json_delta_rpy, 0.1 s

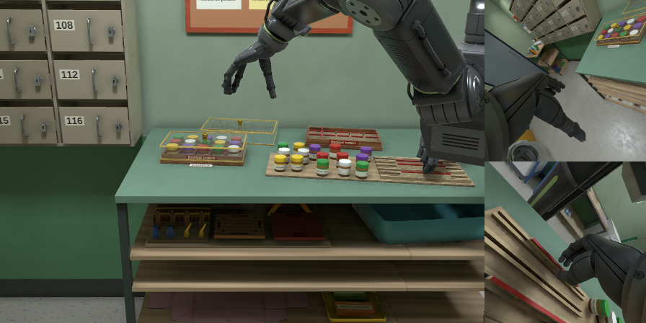R 173 -334 45, 21 9 -97, -38 93 0, 14, tips 13 26 104, 19 52 105, 5 53 105, -8 34 55, -18 33 50. L 462 236 349, 0 0 -100, -100 0 0, 81, tips 13 10 103, 18 -89 104, 3 -90 105, -11 -90 102, -24 -88 86. Base. Camera -62 1192 581, 47 -82 -34, -87 -50 1

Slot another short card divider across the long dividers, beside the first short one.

{"right": {"position": {"x": 0.2, "y": 0.3, "z": -2.7}}}
